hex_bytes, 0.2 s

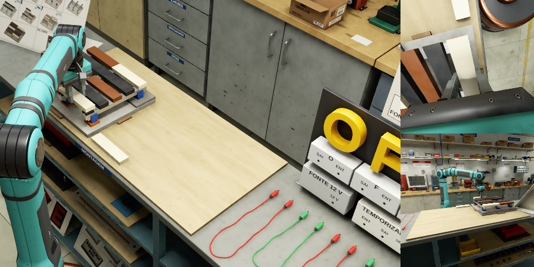R -355 1147 1468, 0 100 0, -71 0 -70, 37. Camera 2119, 3 66 75, 100 -5 0

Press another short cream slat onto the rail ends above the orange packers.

8047FD86D800800800C0B
